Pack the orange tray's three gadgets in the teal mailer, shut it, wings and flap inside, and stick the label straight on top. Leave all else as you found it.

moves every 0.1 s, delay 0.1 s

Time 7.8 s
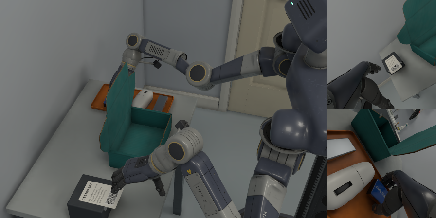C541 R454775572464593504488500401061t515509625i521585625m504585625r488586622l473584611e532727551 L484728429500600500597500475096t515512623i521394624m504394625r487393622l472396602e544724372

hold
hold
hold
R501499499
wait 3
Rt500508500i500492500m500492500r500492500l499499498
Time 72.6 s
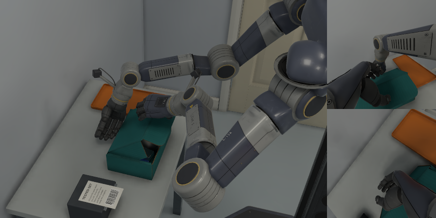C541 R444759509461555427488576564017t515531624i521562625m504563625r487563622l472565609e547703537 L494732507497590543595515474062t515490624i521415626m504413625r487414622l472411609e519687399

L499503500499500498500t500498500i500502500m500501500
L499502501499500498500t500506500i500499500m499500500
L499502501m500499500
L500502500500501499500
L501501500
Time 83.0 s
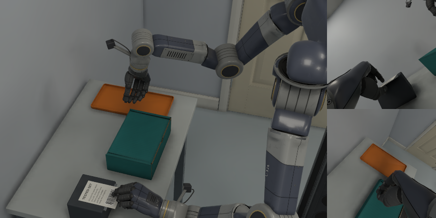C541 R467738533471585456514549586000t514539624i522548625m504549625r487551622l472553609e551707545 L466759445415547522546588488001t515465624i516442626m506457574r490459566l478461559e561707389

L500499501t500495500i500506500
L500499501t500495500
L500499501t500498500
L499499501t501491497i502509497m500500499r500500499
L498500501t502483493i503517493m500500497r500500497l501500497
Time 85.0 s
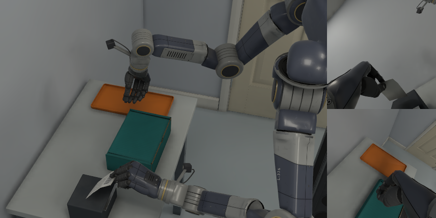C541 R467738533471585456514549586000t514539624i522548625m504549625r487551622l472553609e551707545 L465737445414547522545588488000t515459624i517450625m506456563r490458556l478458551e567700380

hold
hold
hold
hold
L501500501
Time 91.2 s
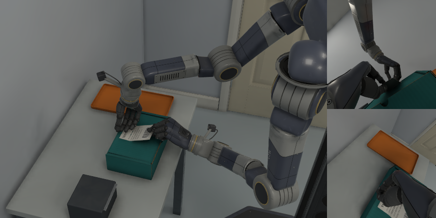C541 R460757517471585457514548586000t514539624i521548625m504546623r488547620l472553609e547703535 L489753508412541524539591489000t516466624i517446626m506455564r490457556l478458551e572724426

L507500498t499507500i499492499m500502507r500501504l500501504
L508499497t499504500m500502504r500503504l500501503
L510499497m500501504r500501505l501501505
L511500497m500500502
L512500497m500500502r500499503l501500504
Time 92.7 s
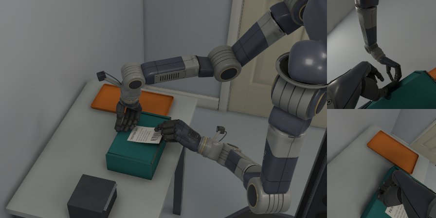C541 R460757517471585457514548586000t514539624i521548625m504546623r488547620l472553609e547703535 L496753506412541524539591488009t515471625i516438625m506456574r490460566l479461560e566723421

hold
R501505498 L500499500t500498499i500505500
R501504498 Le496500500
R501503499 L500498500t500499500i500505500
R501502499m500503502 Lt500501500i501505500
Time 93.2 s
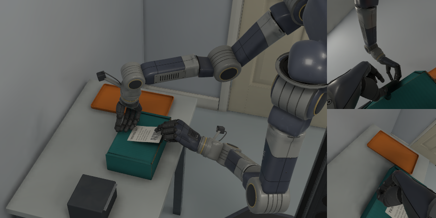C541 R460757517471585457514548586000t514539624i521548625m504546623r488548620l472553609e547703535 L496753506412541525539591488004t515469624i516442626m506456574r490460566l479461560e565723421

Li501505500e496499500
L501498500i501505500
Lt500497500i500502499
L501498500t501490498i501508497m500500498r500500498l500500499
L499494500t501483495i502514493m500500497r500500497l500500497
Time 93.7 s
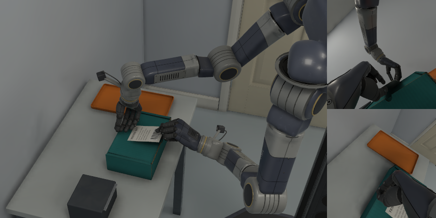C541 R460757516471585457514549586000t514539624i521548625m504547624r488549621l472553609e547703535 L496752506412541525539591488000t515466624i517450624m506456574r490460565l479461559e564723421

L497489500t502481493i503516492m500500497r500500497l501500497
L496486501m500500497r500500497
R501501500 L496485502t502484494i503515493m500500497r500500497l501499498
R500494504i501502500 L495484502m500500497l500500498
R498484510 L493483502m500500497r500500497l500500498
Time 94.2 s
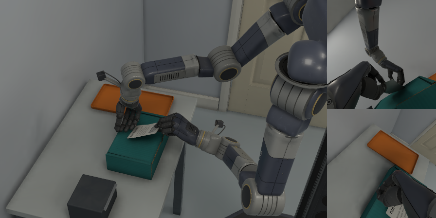C541 R460756517471585457514549586000t514539624i521548625m504548625r487550621l472553609e547703536 L493745507412541524539591488000t515462623i517452624m507456568r490460561l479460555e562722418

R499475516 L493483502t502484494i503516492m500500497l500500498
R503472519i500502500 L495484502t502483494m500500497r500499497l500499498
R510474523i500502500 L499490501
R514476526e507506517 Lm500499497r500499498l500499498
R513480524
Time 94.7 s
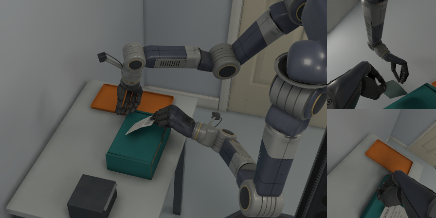C541 R462743528471585457514549586000t514539624i522548625m504549625r487550622l472553609e548704542 L491739507412541524539591488000t515462623i518452624m507456564r490459557l478459552e561722417

R510485518
R506492510 Lr500499499l500499499
hold
hold
R501499499 Lt503484494r499498500
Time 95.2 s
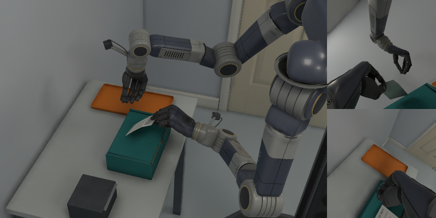C541 R465739533471585456514549586000t514539624i522548625m504549625r487550622l472553609e550705545 L491739507412541524539591488000t515462623i518452624m507455563r490458556l478458551e561722417

hold
hold
hold
L502499500
hold
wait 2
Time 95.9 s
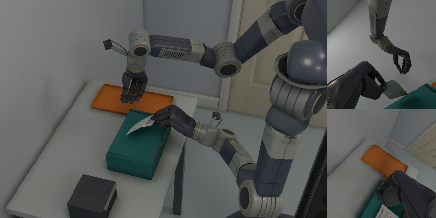C541 R465739533471585456514549586000t514539624i522548625m504549625r487550622l472553609e550705545 L491739508412541524539591489000t515462623i518452624m507455563r490457556l478458551e561722417

L494502502e509503507
Rt500504498 L488505504
L488511504
L493515503
L498516501
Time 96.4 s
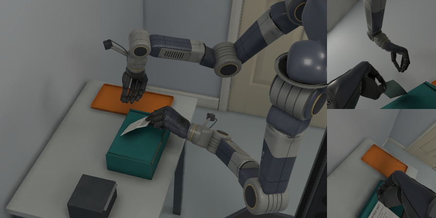C541 R465739533471585456514549586000t514539623i522548625m504549625r487550622l472553609e550705545 L486743509412541524539591488000t515462623i518452624m507455563r490457556l478458551e566723422

L501516499
L503516498
L504515498
L505513499
L504511499
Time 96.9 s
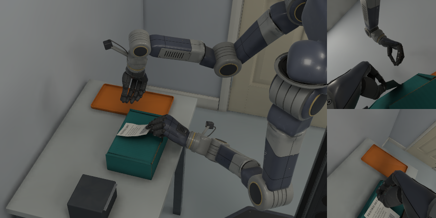C541 R465739533471585456514549586000t514539623i522548625m504549625r487550622l472553609e550705545 L487752509412541524539591489000t515462623i518452624m507455563r490457556l478458551e569724426

L503506499
L502502499
hold
hold
hold
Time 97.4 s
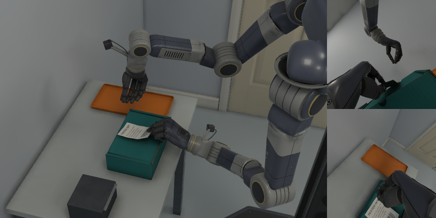C541 R465739533471585456514549586000t514539623i522548625m504549625r487550622l472553609e550705545 L488754509412541525539591488000t515462623i518452624m507455563r490457556l478458551e571724428

hold
hold
L501498499
hold
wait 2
R499505492 L501499499502498499500
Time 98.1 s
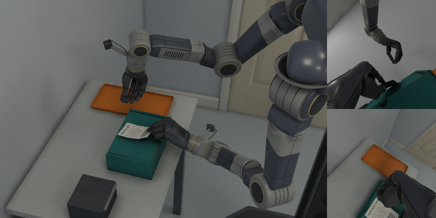C541 R465739533471585456514549586000t514539623i522548625m504549625r487550622l472553609e550705545 L488753508412541524539591488000t515462623i518452624m507455563r490457556l478458551e570724427

R498511482 L501499499504497499500
R496517474 L501500500506497499500
R496520470 L502500499506496499500e523500519
R496521471 L502499499505496498500
R497521476 L501499499504497498500e511499512
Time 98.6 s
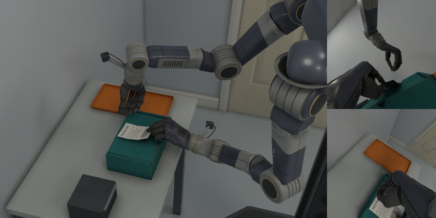C541 R463747521471585457514549586000t514539623i522548625m504549625r487550622l472553609e548705538 L488753508411541523541591499000t515462623i518452624m507455563r490457556l478458551e579725435

R498519486 L501499500503498499500
R500516494 Lt504484493
R501514499
R501512500
R502507500
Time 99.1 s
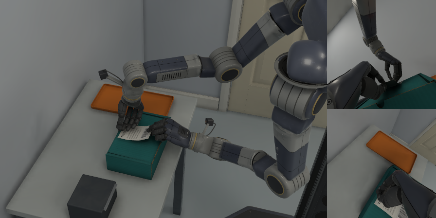C541 R462757516471585457514549586000t514539623i522548625m504548624r487550621l472553609e548704536 L488753508411541522543590503000t516462623i518452624m507455563r490457556l478458551e582724438

Rt501504499i500502500
hold
hold
Lt502492497i501508496
Lt500500501i500501500
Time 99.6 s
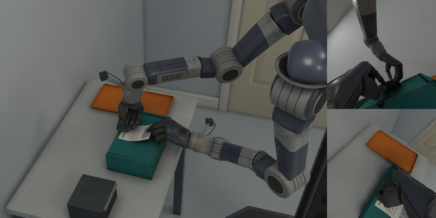C541 R462757516471585457514549586000t514539624i521548625m504547624r488548621l472553609e548704536 L488753508411541522543590503000t516462623i518452624m507455563r490457556l478458551e582724438

Lt500501500i500498500
Lt500502500i500497500
Lt501504500i500496500
Lt500506500i499491501m500500502r500501502l500501501
Lt500507501i499491501m500503504r500502506l501503503
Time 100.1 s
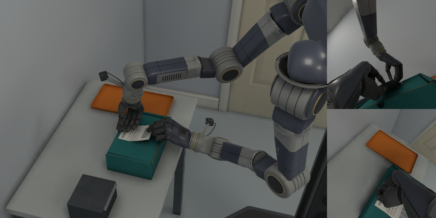C541 R462757516471585457514549586000t514539624i521548625m504547624r488549621l472553609e548704536 L488753508411541522543590503000t516466623i517448624m507455563r490457556l478458551e582724438

Lt499506501i498492501m500501507r500501504l500501504
R505503498 Lt500505501m500500504r501503504l500501503
R510503496 L501499500i499497501m500500503r500502504l501501505
R516503495 L501498500t500502500m500500502r500501505
R518503495 Ll501500504
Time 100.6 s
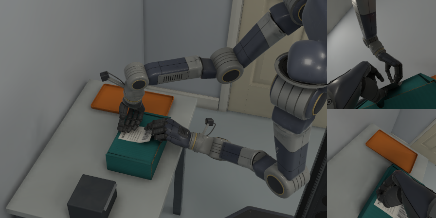C541 R464757515471585457514549586000t514539624i521548625m504547624r488549621l472553609e551707536 L488753508411541522543590503011t515473624i515438626m507457569r490460564l479461557e582724438

R517504496 Lm500500502
R514506496 Lt500499500m500500502
R510507497 L502499499t500498500m500500502
L503499499m499500502
L504499499t500497500m499500502
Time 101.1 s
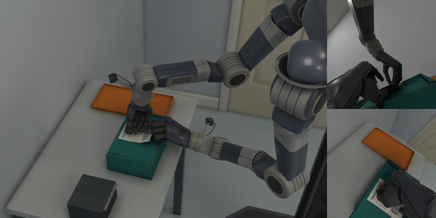C541 R469757514470585457514549586000t514538624i521548625m504546624r488546619l472553609e555710537 L488753508411541522543590503012t515474625i515438626m507457572r490460566l479461560e581724437

L504499499
L504499499t500496500m500499501
L505499498
Lt500496499
L503499500t500496499
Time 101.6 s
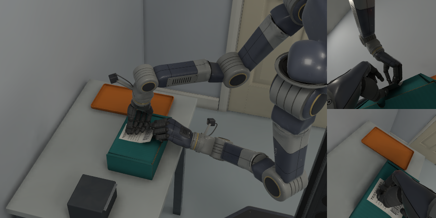C541 R470758514471585456514549586000t514538624i521547624m504546623r488546619l472553609e555710537 L489753508411541522542591503011t515473625i515438626m506456574r490460566l479461560e579725434

Lt500496499
L502499500t500496499
hold
Rt500504499i501503501
L503499500t499497499
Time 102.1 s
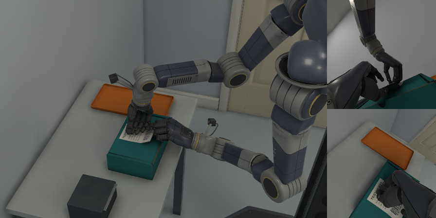C541 R470758514471585457514549586000t514538624i521547624m504546623r488546619l472553609e555710537 L490753508411541522542590503009t516471625i515438626m506456574r490460566l479461560e579725434

L505499499
L507498498t499497498
L509498498
Ri500504501 L511499498t500498499
L510500497500500500500t500500501
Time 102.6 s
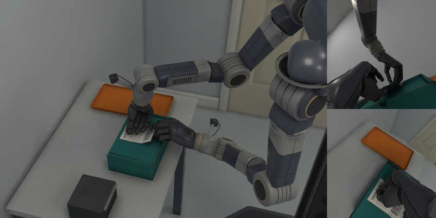C541 R470757514471585457514549586000t514538624i522547625m504546623r488546619l472553609e555710537 L493753507411541522542591503006t515468623i515438626m506456574r490460566l479461560e569724428

L507501497
L504500498
hold
hold
L500500500
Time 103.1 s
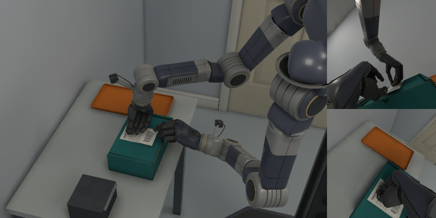C541 R470758514471585456514549586000t514538624i521547624m504546623r488546619l472553609e555710537 L495753506411541522542591503007t515469624i515438626m506456574r490460566l479461560e566724426

R504505499 L498495495499501499500t500508500i499492500
R507503498500501500500 L497490486498503497500t500516500i499484500
R511502497 L496487474495505493500t500523500i499477500
R515502496 L496483463493507490500t500520500i500480500
R518503495i501503500 L493480457492508489500
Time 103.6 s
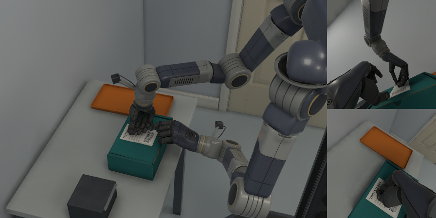C541 R472757513470585457515549586000t514538624i521548625m504547624r488547620l472553609e556711537 L494749498416548525549587496035t515487625i514418626m506456574r490460566l479461560e553719415

R519503495i501503500 L489478456491509488500
R517503496i501503500 L486478461491509488500e482451447
R513503497 L489483469493507490500e511467455
R511503497i500503500 L492487475495506492500e525478463
R512502497 L493487476495505493500e514473470
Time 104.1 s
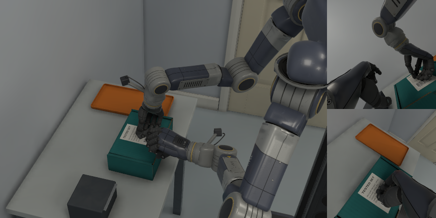C541 R479758511470585457515549586000t514538624i522548625m504547624r488548621l472553609e562715537 L489739477432568528564573476048t515496624i515411626m506456574r490460566l479461560e543697385

R509502492 L492487477495505494500
R504502486t500504499 L491488479495505494500
R496502486 L494492486497503496500
R488502490
R481501498
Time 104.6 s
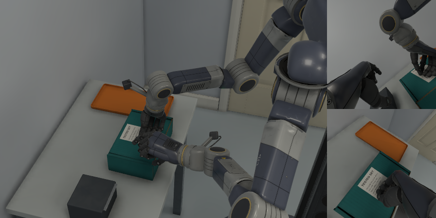C541 R479758505471585457515549586000t514539624i521548625m504547624r488549621l472553609e561714535 L486734467442577528569564466048t515496624i515411626m506456574r490460566l479461560e546680373

R477501505 L500499501500500500500
R475501508
R475501509
R475501509e480483501 L501500501
R476500510500501501500
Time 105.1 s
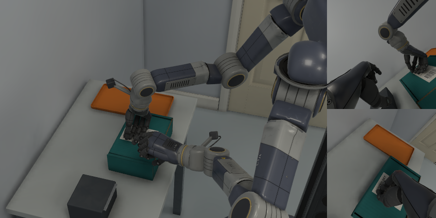C541 R466757508471585457515549586000t514539624i521548625m504547624r488549621l472553609e550706533 L486734467442577528569564466048t515496624i515411626m506456574r490460566l479461560e546680373

R485501517
R496501524
R505501529
R511501530
R518502520
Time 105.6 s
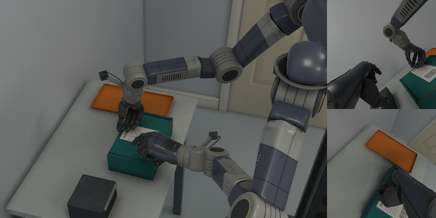C541 R462757518470585457516549586000t514539624i521548625m504547624r488549621l472553609e549705537 L486734467442577528569564466048t515496624i515411626m506456574r490460566l479461560e546680373

R524502505
R527502496i500502500
R527502493
R527502492
R527502492t501504499
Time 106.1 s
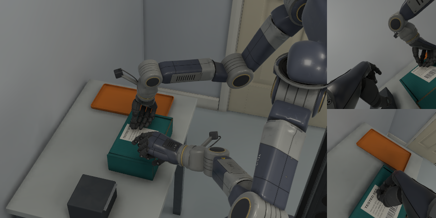C541 R475757519469585457516549586000t514539624i521548625m504548624r488549621l472553609e561714540 L486734467442577528569564466048t515496624i515411626m506456574r490460566l479461560e546680373

R526502493
R524502494
R516496496
R508488498
R502483500
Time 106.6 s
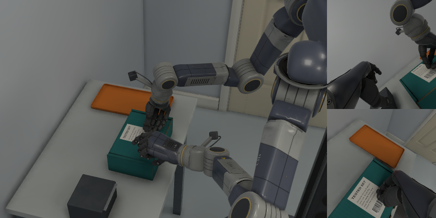C541 R485755516470585457516549586000t514539624i521548625m504549625r487550622l472553609e568718539 L486734467442577528569564466048t515496624i515411626m506456574r490460566l479461560e546680373

R501483501i501502500
R501488501
hold
hold
hold
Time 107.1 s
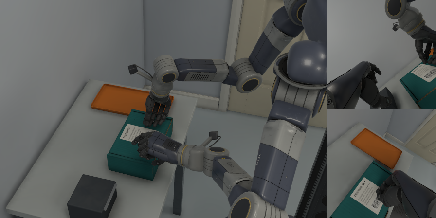C541 R485751517470585457516549586000t514539624i522548625m504549625r487550622l472553609e566717539 L486734467442577528569564466048t515496624i515411626m506456574r490460566l479461560e546680373

hold
hold
L502500501
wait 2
R505489505i501505501 L501499501
R511478510t500498500i501508502m500506501r500506501l499505501e502500507
R521473518500500502500t500485501i501519503m500517502r500514501l498516502
R531473524501500503500t500475500i501528501m500526501r500525500l500525501
